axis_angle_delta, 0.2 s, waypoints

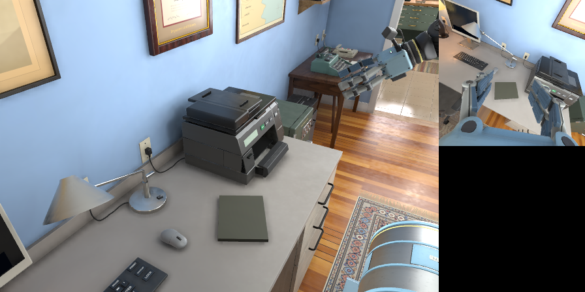R 79 -420 627, 21 -81 -55, -96 -27 1, 86. Camera 1002 -269 961, -72 -45 -53, -52 85 -1

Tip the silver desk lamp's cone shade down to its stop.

position: 4.6 -2.9 -0.5; rotation: -0.14 0.83 0.54 6.5; gripper: 8.6
